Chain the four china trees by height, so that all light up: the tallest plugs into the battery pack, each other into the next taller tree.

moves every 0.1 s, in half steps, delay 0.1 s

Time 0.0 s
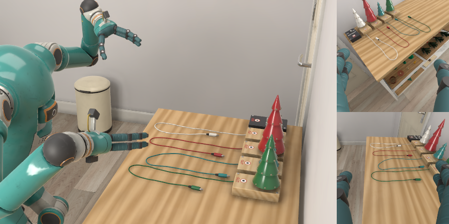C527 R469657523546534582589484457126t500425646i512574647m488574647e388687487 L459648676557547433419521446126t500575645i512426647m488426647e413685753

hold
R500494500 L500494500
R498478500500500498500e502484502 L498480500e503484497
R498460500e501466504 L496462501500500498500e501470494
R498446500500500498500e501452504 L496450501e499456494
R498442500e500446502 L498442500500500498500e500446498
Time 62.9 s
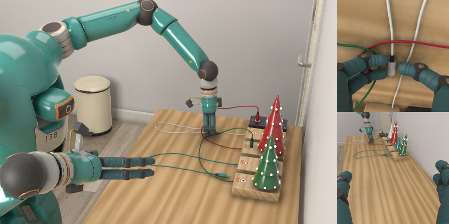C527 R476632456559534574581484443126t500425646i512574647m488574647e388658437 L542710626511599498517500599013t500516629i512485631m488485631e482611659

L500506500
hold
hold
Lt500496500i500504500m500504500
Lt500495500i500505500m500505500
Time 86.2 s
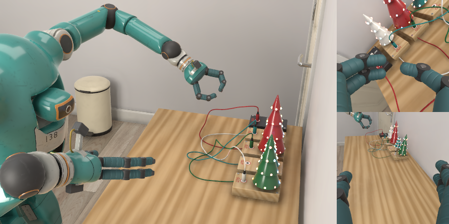C527 R476632456559534574581483443126t500425646i512574647m488574647e388658437 L546671634571554455430558458021t500519630i512482631m488482631e443617700

L484468510510506500500
L493484504
hold
L500500500500500500500
hold
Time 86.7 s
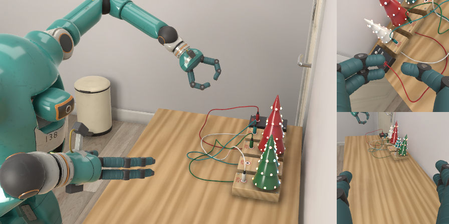C527 R476632456559534574581484443126t500425646i512574647m488574647e388658437 L542665636570557457429561465022t500520630i512481631m488481631e441611700

hold
hold
hold
hold
hold
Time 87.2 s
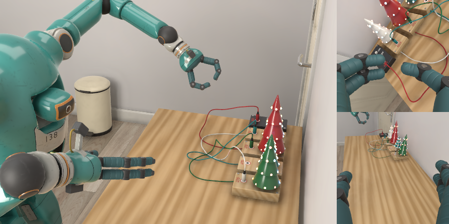C527 R476632456559534574581483443126t500425646i512574647m488574647e388658437 L542665636570557457429561465022t500520630i512481631m488481631e441611700

hold
hold
hold
hold
hold
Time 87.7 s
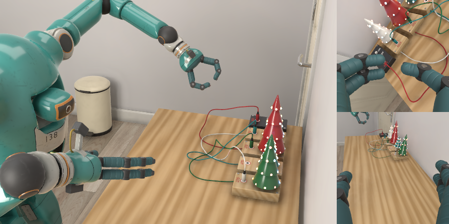C527 R476632456559534574581483443126t500425646i512574647m488574647e388658437 L542665636570557457429561465022t500520630i512481631m488481631e441611700

done
